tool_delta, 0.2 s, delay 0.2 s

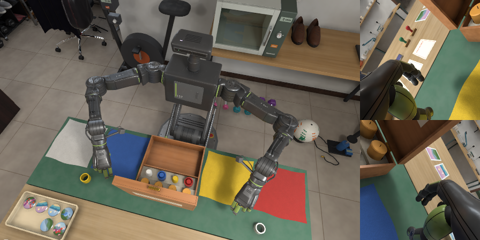R -330 994 358, -14 99 -10, 30 -5 -95, 52, tips 15 13 124, 24 81 126, 6 80 125, -10 40 66, -21 39 60. L 275 992 198, 5 98 -20, 68 11 72, 53, tips 15 -13 124, 24 -81 125, 6 -81 125, -10 -40 66, -21 -39 59. Base. Camera 1864, 1 84 54, 100 -1 0

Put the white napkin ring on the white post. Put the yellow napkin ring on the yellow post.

R412479520503499516499t500500500i500500500m500500500r500500500l500500500 L412512519500498484501t500500500i500500500m500499500r500500500l500500500 B500500500
